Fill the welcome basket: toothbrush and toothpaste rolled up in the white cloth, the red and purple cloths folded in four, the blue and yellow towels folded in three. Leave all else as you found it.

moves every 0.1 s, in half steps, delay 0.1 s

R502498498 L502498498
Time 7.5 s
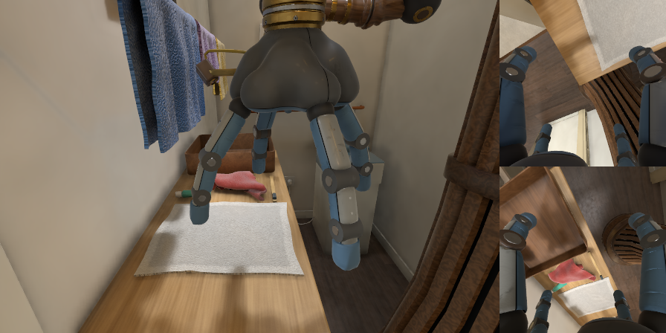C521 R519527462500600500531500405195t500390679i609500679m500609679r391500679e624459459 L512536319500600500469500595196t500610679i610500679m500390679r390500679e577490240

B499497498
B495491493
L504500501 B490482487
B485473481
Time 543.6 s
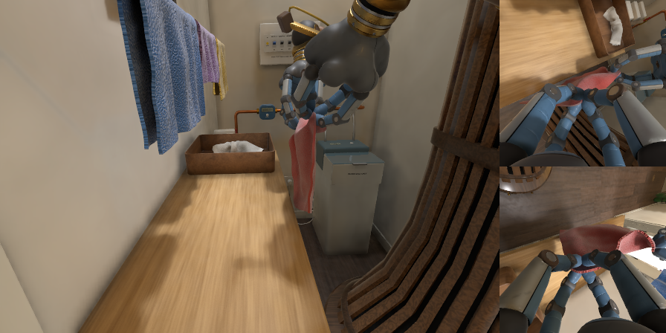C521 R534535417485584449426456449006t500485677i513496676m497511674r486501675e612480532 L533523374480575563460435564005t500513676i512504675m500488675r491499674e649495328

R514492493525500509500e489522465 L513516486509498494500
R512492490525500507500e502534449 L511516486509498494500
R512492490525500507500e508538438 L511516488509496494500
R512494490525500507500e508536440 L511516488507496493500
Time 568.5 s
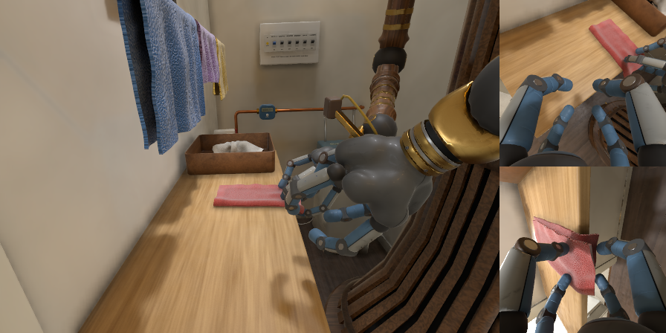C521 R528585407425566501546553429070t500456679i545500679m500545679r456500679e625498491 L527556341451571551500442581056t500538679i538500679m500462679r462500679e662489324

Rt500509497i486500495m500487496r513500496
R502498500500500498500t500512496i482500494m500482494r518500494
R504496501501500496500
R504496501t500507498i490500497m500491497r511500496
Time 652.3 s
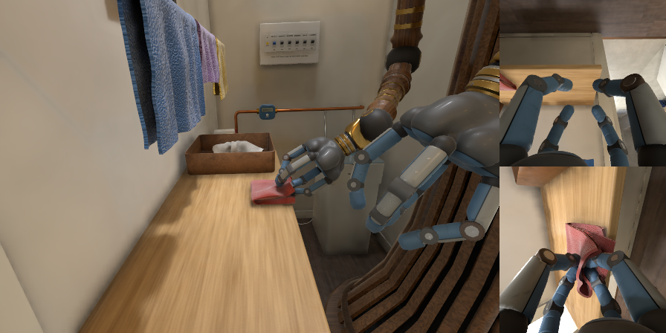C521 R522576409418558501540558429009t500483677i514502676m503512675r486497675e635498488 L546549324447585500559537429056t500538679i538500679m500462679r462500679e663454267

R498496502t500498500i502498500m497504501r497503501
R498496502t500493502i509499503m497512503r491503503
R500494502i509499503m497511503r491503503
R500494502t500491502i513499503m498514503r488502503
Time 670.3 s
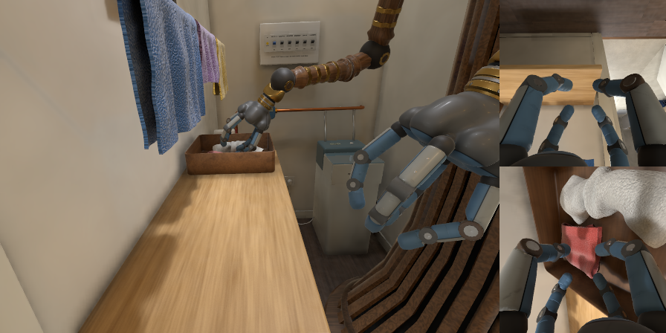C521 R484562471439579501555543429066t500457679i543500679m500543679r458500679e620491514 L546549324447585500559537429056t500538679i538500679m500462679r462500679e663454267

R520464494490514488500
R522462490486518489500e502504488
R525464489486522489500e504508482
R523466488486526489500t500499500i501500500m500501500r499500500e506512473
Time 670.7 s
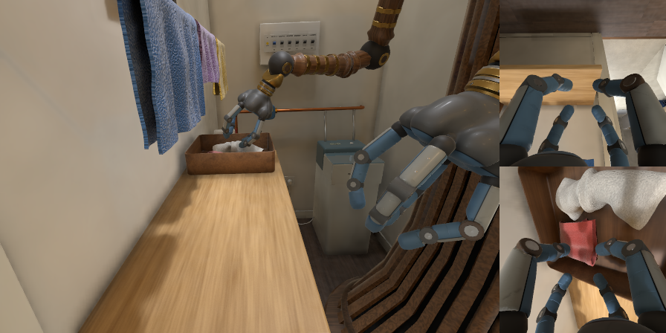C521 R488554469446584501549532419067t500457679i544500679m500543679r457500679e621492512 L546549324447585500559537429056t500538679i538500679m500462679r462500679e663454267

R523468486486526491500
R521472486485524493500
R518478489489522494500
R514484493491518496500
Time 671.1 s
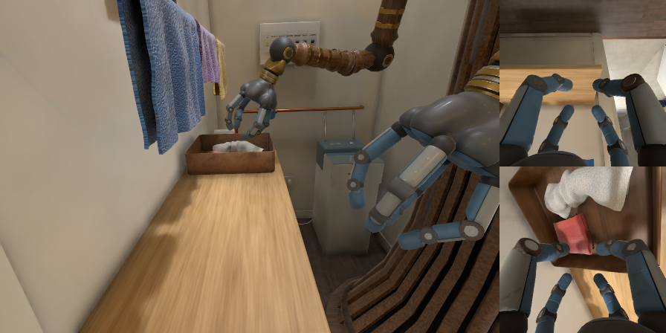C521 R494547465452588501533519407069t500456679i544500679m500544679r456500679e622494506 L546549324447585500559537429056t500538679i538500679m500462679r462500679e663454267

R507490497
hold
hold
hold
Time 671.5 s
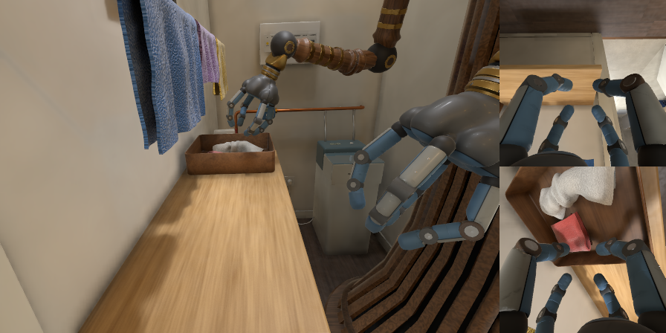C521 R494546465453588501529517406069t500456679i544500679m500544679r456500679e623494505 L546549324447585500559537429056t500538679i538500679m500462679r462500679e663454267

R507498495497506504500 L498498512499500504500
R512498490496512507500t500501500i499500500m500499500r501500500 L494498521498500508500r501500500
R515496489494516511500 L492496529498498508500
R515496487493516513500r502500500 L489494534498498510500
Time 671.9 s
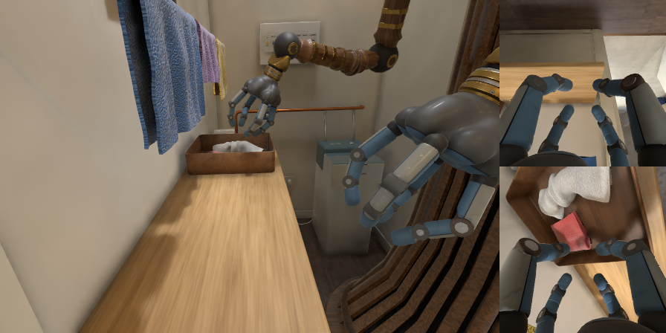C521 R496546462448585503519515403067t500457679i544500679m500543679r457500679e626494506 L544549329443582499558540429056t500538679i538500679m500462679r463500679e665458271

R515496485491518514500t500501500i499500500m500499500 L486494538498498512500e507532536
R518496481489520516500 L483496542497498514500t500499500i499500500m500501500e508534540
R518494481488522518500t500501500i498500500m500498500 L483494544497498516500e511534547
R518494479488522520500m500499500r502500500 L483494545497498516500e510534549
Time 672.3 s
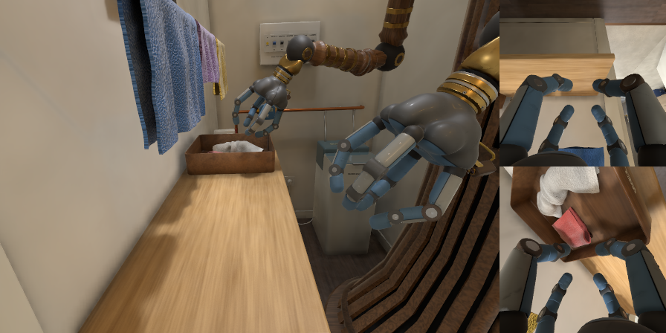C521 R499545458438578505502508400065t500458679i542500679m500542679r458500679e632493507 L540547338434575497554544429054t500537679i537500679m500463679r463500679e667465280

R521494478485522522500t500504499i494500498m500495498r506500498 L480494549497498516500e508536553
R521494478483522523500t500502500i498500500m500498500r502500500 L480492549498498518500t500499500i499500500m500501500e507534555
R519492477483520523500t500503499i496500499m500496499r504500499 L479490551498498520500r501500500e508530553
R519492475483520525500t500501501i500500501m500500501r499500501 L478492551498498520500e505530554
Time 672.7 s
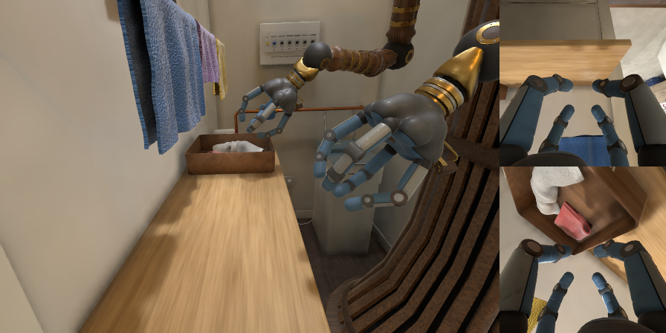C521 R503543453426567508485494401059t500461678i539500678m500539678r462500679e640491506 L535545349425566494549550429052t500536679i536500679m500464679r463500679e669472292

R519494477481520525500r499500500 L478492549498496520500e503530554
R518494479481518525500m500500501r499500500 L478492549498496520500m500501500
R517492479482516527500m500499500 L478492549498498520500r501500500
R515492478482516527500t500502500i499500500 L476490546500500520500
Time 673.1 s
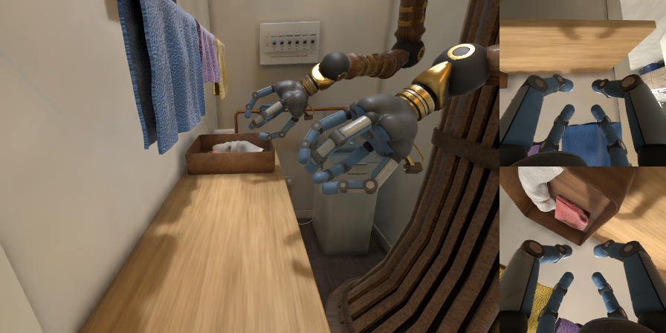C521 R506541449416554510475479405058t500461679i539500679m500539679r461500679e648491503 L530544358417555491544555429052t500536679i536500679m500465679r464500679e669479304

R512492480481514525500t500501500m500499500r501500501 L477490542500500520500
R510492482483510525500t500501500i498500500m500498500r502500501 L480492539500498520500t500499500i499500500m500501500
R509492486485508525500r502500500 L480492537500498520500
R507494487487506524500t500502499 L481492533500500520500
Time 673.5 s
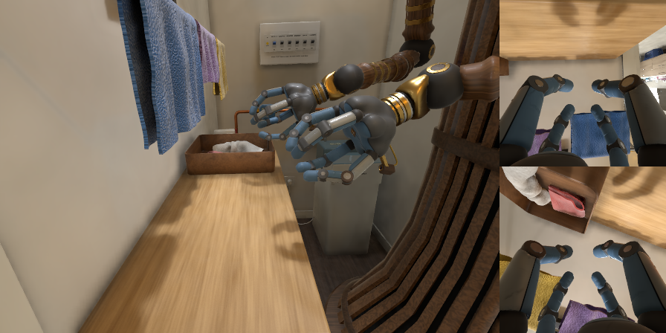C521 R507539445408538512473462412056t500462679i538500679m500537679r462500679e653491498 L524541367409541490535561429050t500535679i535500679m500465679r465500679e667484312

R504492489489504522500t500501500i499500500 L480490531500500520500
R502490490489502522500t500501500 L480490527500500520500
R500490492489502522500 L481488525500502520500i499500500r501500500
R499490494491502523500t500501500i498500500m500499500r501500500 L481488523500502522500
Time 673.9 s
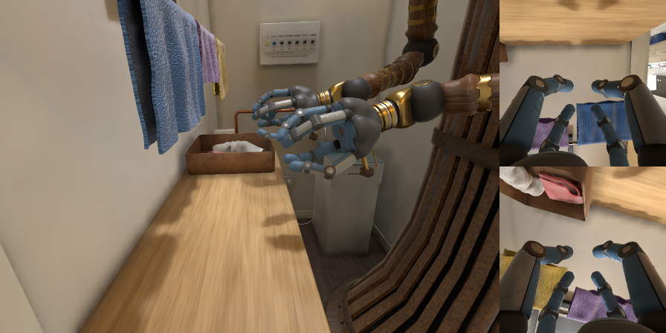C521 R508536442403521512479449416054t500464679i537500679m500537679r463500679e654491497 L519538374403524491523567429050t500535679i535500679m500466679r465500679e662487316

R498486491493500525500i499500500 L481486525501502525500
R498486491491498527500 L481484525501502525500
R495484493491498527500i499500500m500499500r501500500 L479482524501502525500t500499500r501500500
R495484493492498527500 L479482524499502526500
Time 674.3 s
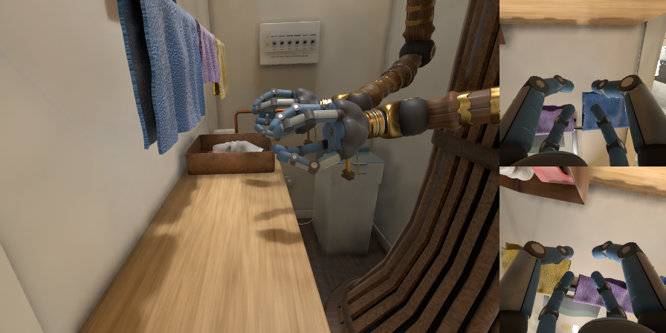C521 R507533441401505510489442419052t500464679i536500679m500536679r464500679e650492497 L515534379401508492511570430049t500535679i534500679m500466679r466500679e655491318

R495484493492498527500 L479482522499502526500
R495484493492498527500t500501500i499500500m500499500r501500500 L479480522501502527500
R493482493492496527500 L482480521501504527500i499500500m500501500
R493482494495496525500 L482480521499504526500
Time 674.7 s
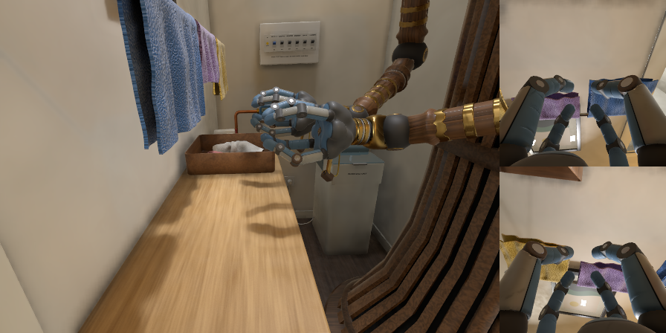C521 R505528439402482508506436423050t500465679i535500679m500535679r465500679e643494497 L510529385401485495493570429048t500534679i534500679m500466679r466500679e645495320

R493482494495496525500t500501500i499500500m500499500r501500500 L482480521499502526500
R493482494495496525500 L480480518501502527500
R493482494495496525500 L482480517499504526500
R493482494495496524500t500501500i499500500 L484480517499504524500
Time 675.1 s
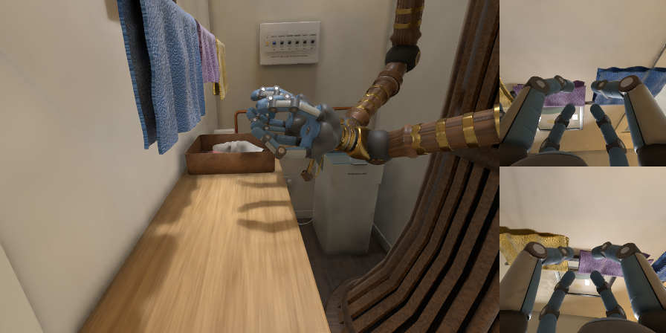C521 R503524438406466506519436426049t500466679i534500679m500534679r466500679e636496494 L506524389405468497479568429048t500534679i533500679m500466679r466500679e636498325

R495482495498494522500m500499500r501500500 L485480515500504522500t500497498i495500498m500505498r504500498
R495482495498494520500 L485480513500502522500t500499500i499500500m500501500r501500500
R495484497498496518500 L487484512498502520500t500498499i496500499m500504499r503500499
R494486499498498518500t500501500i499500500 L488484510498502518500t500500501i501500501m500499501r499500501
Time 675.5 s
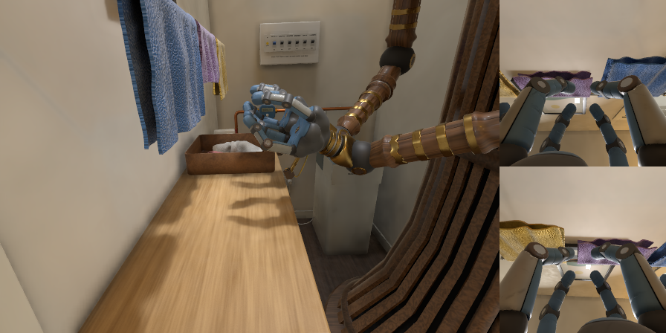C521 R502520437412452503531438428047t500467679i533500679m500534679r467500679e631498491 L502520392412452499467563430044t500532678i531500678m500469678r468500678e628500331

R495488497499498516500m500499500r501500500 L490484508499502516500t500499500i498500500m500502500r502500500
R495488497499498514500 L491488506499502514500t500496499i494500498m500506498r506500498
R496490499500498510500r501500500 L493490505500502512500t500500501i501500500m500499500r500500501
R498492498500498508500 L495492503498502510500t500501501i503500501m500497501r498500501
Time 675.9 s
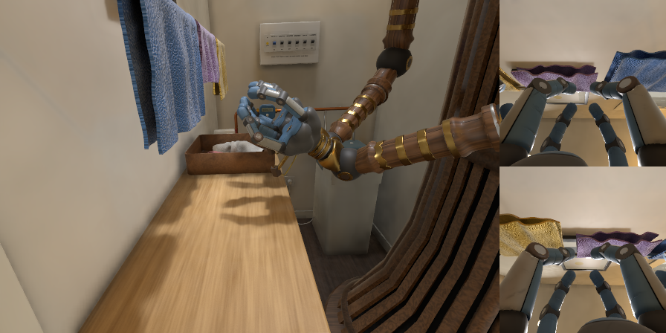C521 R500517437418443502539441429046t500468679i532500679m500533679r467500679e627499488 L500517394418443501459558430038t500530678i528500677m500472677r471500677e623501336

L500494502
Lt500501500
hold
L502498498
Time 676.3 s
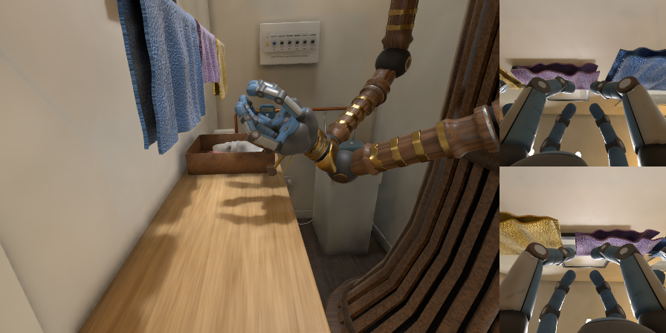C521 R500516436419441501540442429045t500468679i532500679m500533679r468500679e626499487 L500516395419441501457557430044t500532679i532500679m500468679r468500679e622501336

hold
hold
L500500498
R500498498 L501498496
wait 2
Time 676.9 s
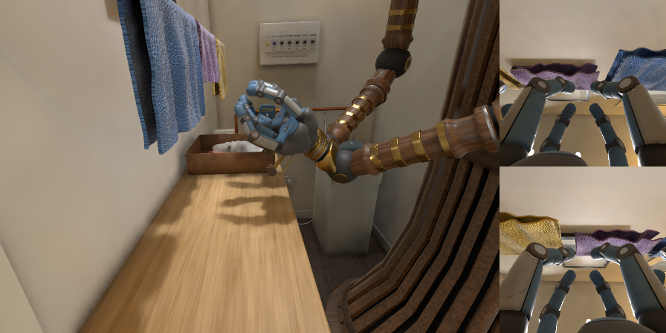C521 R500516436419442501540442429045t500468679i532500679m500533679r468500679e626499487 L499516394419441501457557430044t500532679i532500679m500468679r468500679e622501336

hold
R495492497502500502500 L495492497502498502500
R485486493501498504500 L487484495
R477480491501498504500 L479478494499500504500
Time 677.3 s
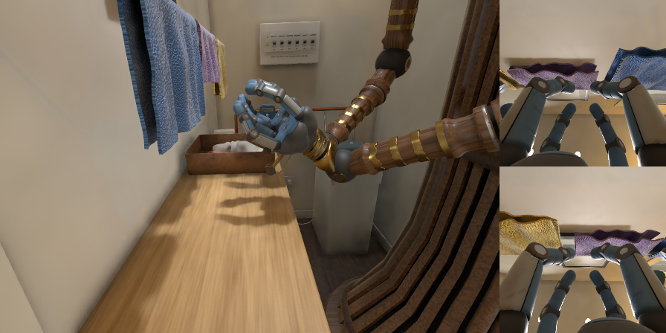C521 R498515436420440501542443429045t500468679i532500679m500533679r468500679e625499486 L498515394420440500457557430044t500532679i532500679m500468679r468500679e622501337

R471476490501500504500 L473476491499500506500
R470474488499500506500 L471474492501500506500
R469476490499500506500 L471474492501500504500
R469480492501500504500 L472478496501500504500
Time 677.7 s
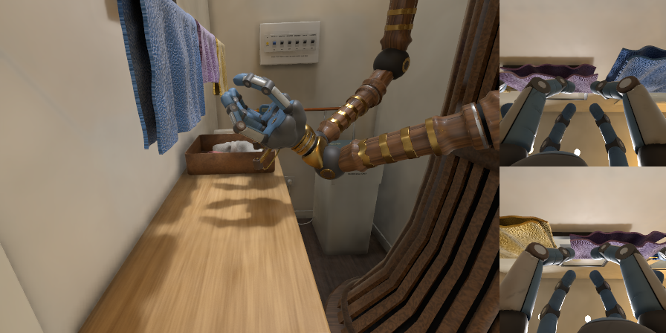C521 R491510433422437501544445429045t500468679i532500679m500533679r468500679e621500480 L491509392422437500455555430044t500532679i532500679m500468679r468500679e619501339

R472486496501500504500 L472484496501500504500
R474490499 L474490499499500504500
R474494499499500504500 L474494499499500504500
R471496500499500504500 L474494499499500504500
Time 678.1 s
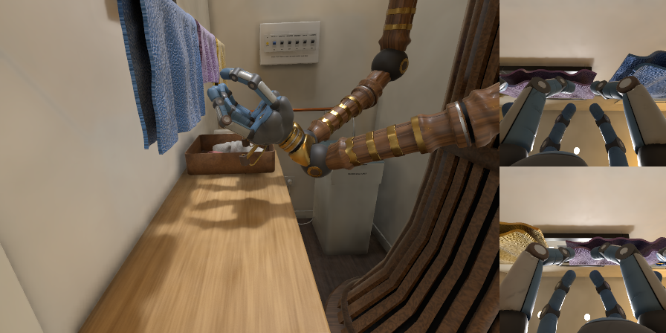C521 R484508433424435501546447429045t500468679i532500679m500533679r468500679e617501475 L485507392424435500453554430044t500532679i532500679m500468679r468500679e615501343

R474496499501500504500 L474496499499500504500
R482496498 L480496498
R488494500 L488496500
R498492500 L498492500502500500500
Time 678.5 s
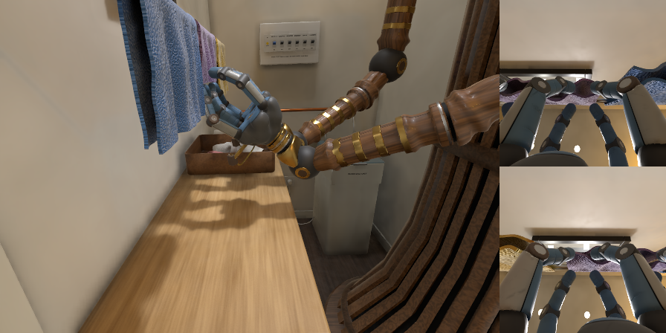C521 R479507433426433500547448429045t500468679i532500679m500533679r468500679e614501470 L479506392426433501452553430044t500532679i532500679m500468679r468500679e611501347

R504488501 L504488501
R504488499 L504488501
R504488499 L504488501
R508488500 L508488500
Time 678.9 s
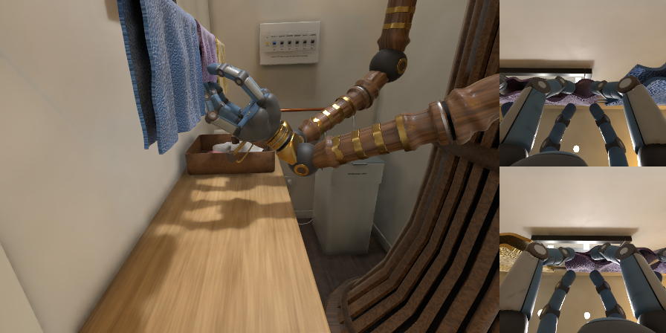C521 R479505433426433500547448429045t500468679i532500679m500533679r468500679e615501471 L480504392426433500452553430044t500532679i532500679m500468679r468500679e612501346

R512490500 L513490498
R515490499 L516490499
R516490499 L516490499
R516488499 L516488499
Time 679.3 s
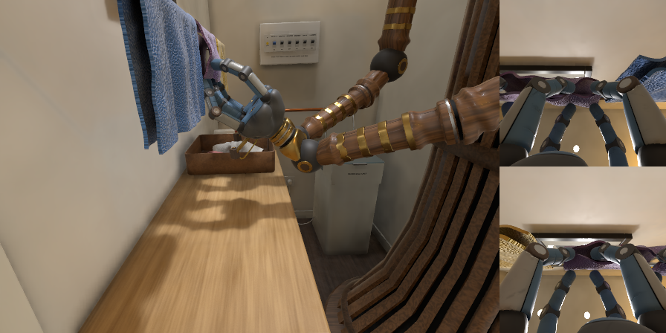C521 R482503433425433500546448429045t500468679i532500679m500533679r468500679e617501474 L482502392426433500452553430044t500532679i532500679m500468679r468500679e614501344

R515486499 L514488501
R512488500 L512488500
R510490500 L508488500
R506494499
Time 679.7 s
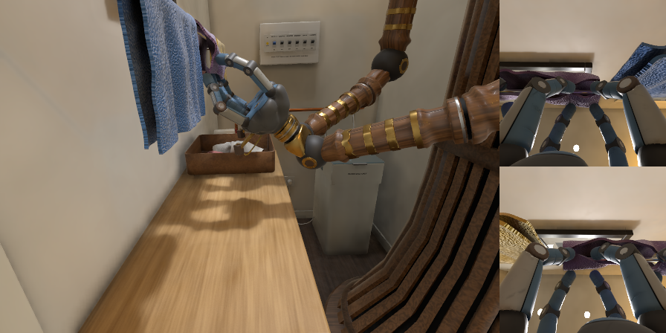C521 R484501433425433500546448429045t500468679i532500679m500533679r468500679e619501477 L485500392426433500452553430044t500532679i532500679m500468679r468500679e616501342

hold
hold
hold
L504498499
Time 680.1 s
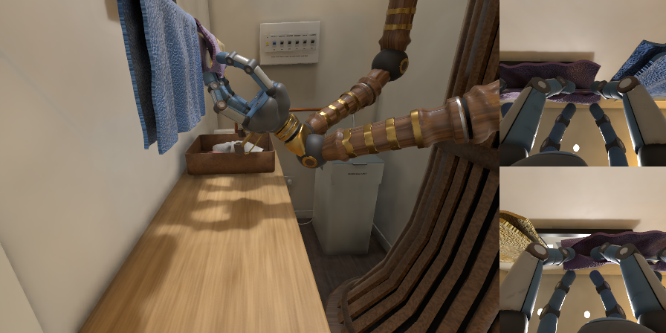C521 R484500433426433500547448429045t500468679i532500679m500533679r468500679e619501477 L485500392426433500452553430044t500532679i532500679m500468679r468500679e616501342

hold
hold
hold
hold
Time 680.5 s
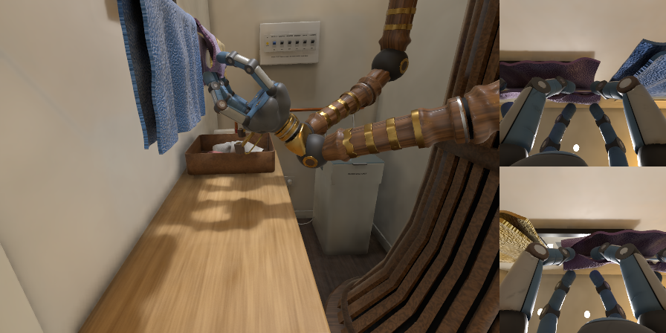C521 R484500433426433500547448429045t500468679i532500679m500533679r468500679e619501477 L485499391426433500452553430044t500532679i532500679m500468679r468500679e617501341

hold
L502498500
hold
hold
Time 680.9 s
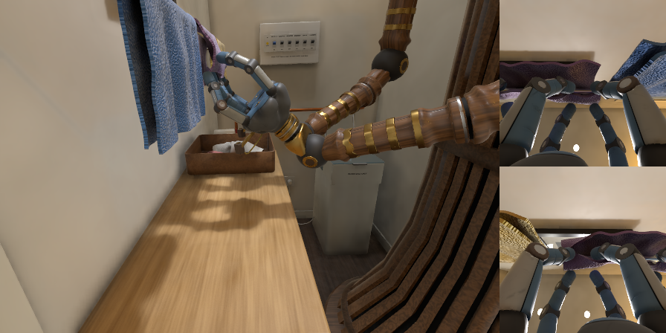C521 R484500433426433500547448429045t500468679i532500679m500533679r468500679e619501477 L485499392426433500452553430044t500532679i532500679m500468679r468500679e616501342

hold
hold
hold
hold
hold
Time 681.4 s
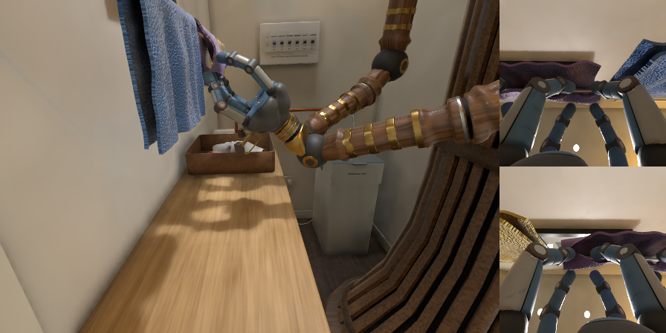C521 R484500433426433500547448429045t500468679i532500679m500533679r468500679e619501477 L485499392426433500452553430044t500532679i532500679m500468679r468500679e616501342

hold
R504496499500500498500 L504498499498500498500
R508496500499500494500 L506498499500500492500
R512496502500500488500 L508496500500500488500
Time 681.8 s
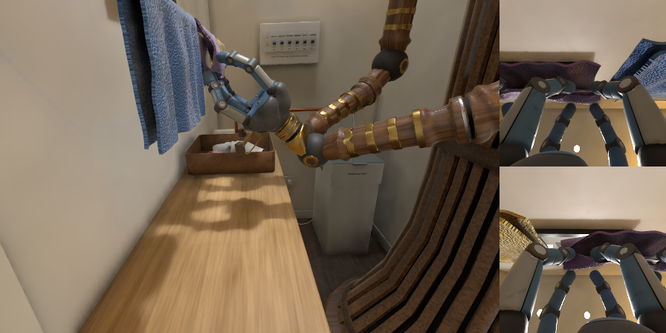C521 R485500433424435500545447429045t500468679i532500679m500533679r468500679e620501479 L485500392424435500454554430044t500532679i532500679m500468679r468500679e618501340

R514498501501500486500 L510494500500500488500
R515496499499500485500 L512494500499500485500
R515496499499500484500 L510494500499500484500
R514498501501500484500 L509496498501500484500
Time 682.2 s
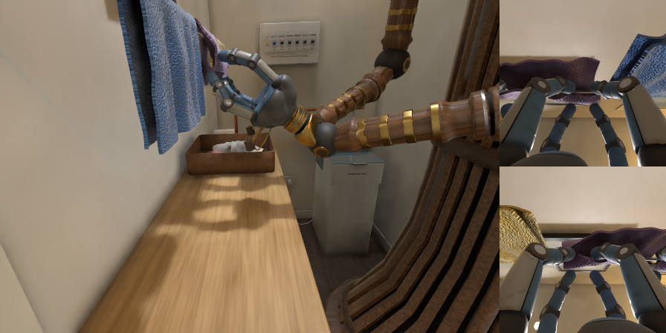C521 R487500433417445501539441429045t500468679i532500679m500533679r468500679e626499486 L486499392417444500460559430044t500532679i532500679m500468679r468500679e624500335

R512498500501500486500 L508496500501500486500
R511498498500500490500 L508496500500500488500
R509498498500500492500 L508496502500502492500
R506498499
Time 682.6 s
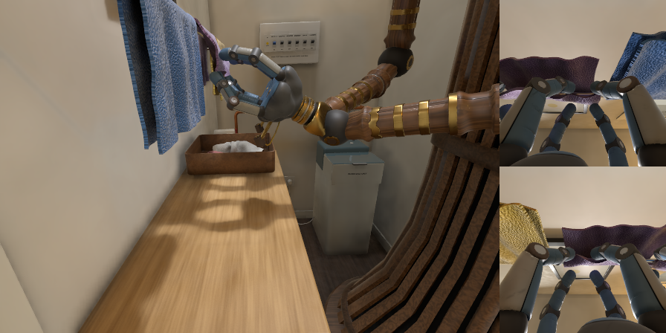C521 R489500433412453501533438429045t500468679i532500679m500533679r468500679e630498490 L488499392412453501466563430044t500532679i532500679m500468679r468500679e628500331

hold
hold
hold
L502498498
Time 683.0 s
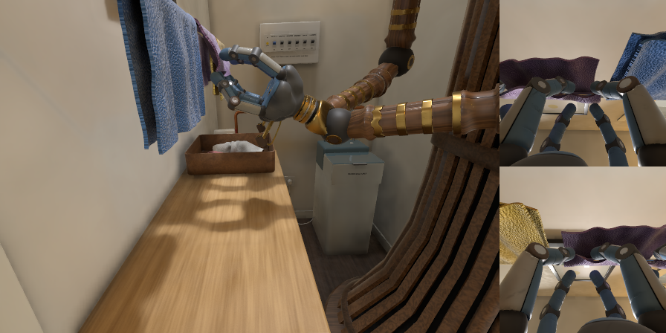C521 R489500433412453501533438429045t500468679i532500679m500533679r468500679e630498490 L488499392412453501466562430044t500532679i532500679m500468679r468500679e628500331

hold
hold
hold
hold
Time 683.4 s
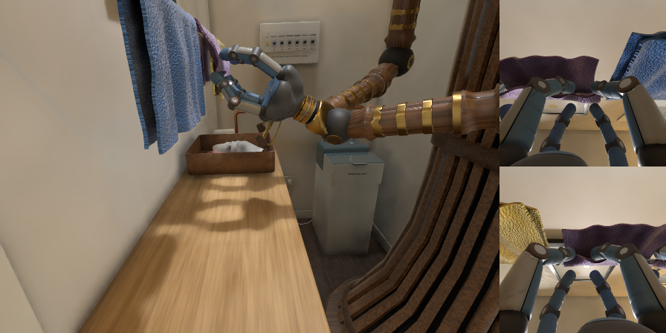C521 R489500433412453501533438429045t500468679i532500679m500533679r468500679e630498490 L488499392412453501466562430044t500532679i532500679m500468679r468500679e628500331

hold
hold
hold
hold
